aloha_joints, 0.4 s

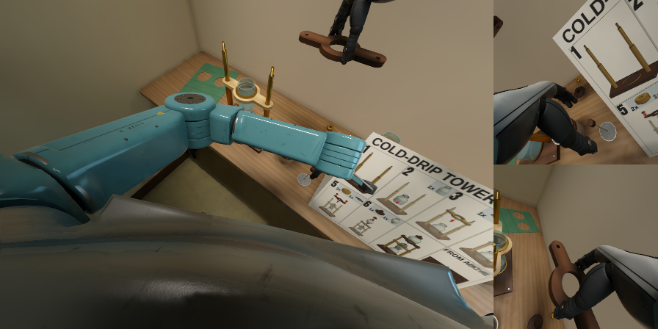R joints 110 32 -90 90 73 -73 50, 592 -119 1122, 0 0 -100, 98 20 0, 86, tips 15 -3 125, 21 98 127, 4 97 125. L joints 71 -9 -90 95 28 -93 84, 386 -154 908, -1 1 -100, -96 28 1, 82, tips 15 2 124, 21 -95 125, 4 -95 125. Torso joints 316. Base. Camera 126 12 1350, 43 9 -90, 20 -98 0
[1.241, -0.155, -1.573, 1.660, 0.496, -1.620, 1.457, 0.85, 0.015, 0.002, 0.124, 0.021, -0.095, 0.125, 0.004, -0.095, 0.125, 1.921, 0.557, -1.567, 1.575, 1.279, -1.266, 0.879, 0.89, 0.015, -0.003, 0.125, 0.021, 0.098, 0.127, 0.004, 0.097, 0.125, 0.316, 0.000, 0.000, 0.000]

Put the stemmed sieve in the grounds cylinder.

[1.236, -0.167, -1.578, 1.637, 0.488, -1.605, 1.455, 0.86, 0.015, 0.002, 0.124, 0.021, -0.096, 0.125, 0.004, -0.095, 0.125, 1.921, 0.557, -1.567, 1.575, 1.279, -1.266, 0.879, 0.74, 0.015, 0.014, 0.127, 0.021, 0.091, 0.128, 0.004, 0.089, 0.126, 0.316, 0.000, 0.000, 0.000]
